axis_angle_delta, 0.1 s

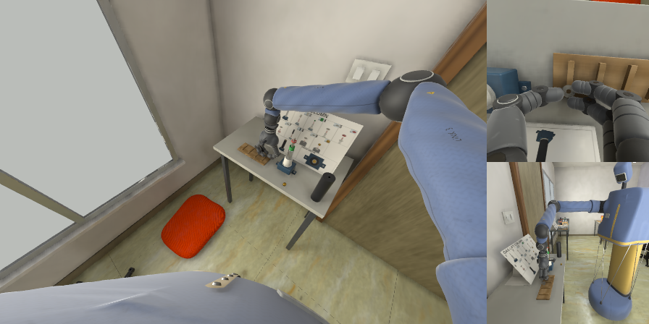R 824 94 19, 0 0 -100, 39 92 0, 8, tips 0 -18 159, 15 15 160, -15 10 160. Base. Camera 133 21 716, 64 20 -74, 30 -95 0

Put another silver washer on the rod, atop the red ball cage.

position: 0.0 0.0 -0.1; gripper: 0.0; thumb: 0.0 0.4 -0.1; index: 0.0 -0.2 0.0; middle: 0.0 0.0 -0.1
base: 0.0 0.0 0.0
